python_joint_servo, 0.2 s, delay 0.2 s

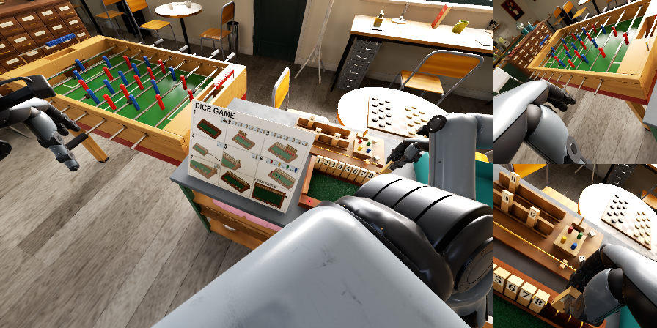R joints -35 25 66 114 51 -94 15, 123 -661 132, -2 32 -95, 52 -81 -28, 9, tips 17 34 123, 25 60 125, 6 59 124, -13 42 57. L joints 60 65 -39 134 61 -97 72, 515 123 354, 0 0 -100, -100 0 0, 96, tips 17 13 122, 29 -106 123, 6 -107 125, -18 -107 121. Torso joints 719. Base. Head -34 54. Camera 110 -40 624, 49 -33 -81, -56 -83 0
right.servo_j([-0.614, 0.438, 1.146, 1.997, 0.895, -1.635, 0.260])
right.gripper.move(0.009)
right.move_thumb(0.017, 0.034, 0.123)
right.move_index(0.025, 0.060, 0.125)
right.move_middle(0.006, 0.059, 0.124)
right.move_ring(-0.013, 0.042, 0.057)
left.servo_j([1.052, 1.132, -0.681, 2.337, 1.071, -1.701, 1.261])
left.gripper.move(0.096)
left.move_thumb(0.017, 0.013, 0.122)
left.move_index(0.029, -0.106, 0.123)
left.move_middle(0.006, -0.107, 0.125)
left.move_ring(-0.018, -0.107, 0.121)
torso.move(0.719)
base.move(0.000, 0.000, 0.000)
head.move(-0.594, 0.943)

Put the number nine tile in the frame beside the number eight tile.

right.servo_j([-0.611, 0.417, 1.124, 1.981, 0.883, -1.610, 0.244])
right.gripper.move(0.000)
right.move_thumb(0.019, 0.051, 0.117)
right.move_index(0.024, 0.052, 0.122)
right.move_middle(0.006, 0.050, 0.120)
left.servo_j([1.049, 1.135, -0.678, 2.341, 1.072, -1.700, 1.262])
